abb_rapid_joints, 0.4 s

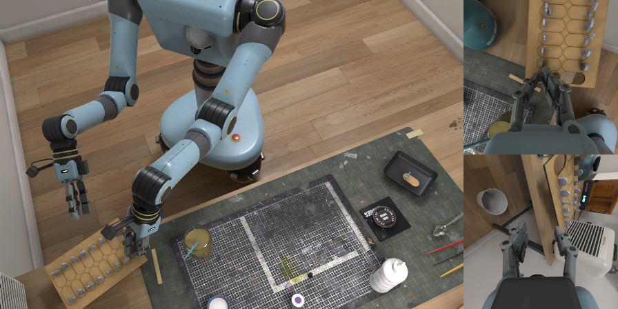R joints 62 -14 79 12 -78 -114, 777 -36 804, 68 44 -59, 50 33 80, 52. L joints 85 -5 47 6 -92 158, 810 156 816, 44 -16 -88, -45 -89 -6, 5. Torso joints 176. Camera 991 505 1788, -47 -20 -86, -37 93 -2
T_ROB_R: MoveAbsJ [62.0,-14.0,78.7,12.1,-78.2,-113.9], vmax, fine, tool0;
T_ROB_R: g_MoveTo 51.7;
T_ROB_L: MoveAbsJ [85.3,-4.8,47.3,5.6,-91.7,158.2], vmax, fine, tool0;
T_ROB_L: g_MoveTo 5.2;
Set_torso [176.4];

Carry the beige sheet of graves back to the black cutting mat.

T_ROB_R: MoveAbsJ [62.0,-14.0,78.7,12.0,-78.2,-113.9], vmax, fine, tool0;
T_ROB_L: MoveAbsJ [77.6,1.6,74.2,14.8,-103.2,156.9], vmax, fine, tool0;
T_ROB_L: g_MoveTo 0.0;
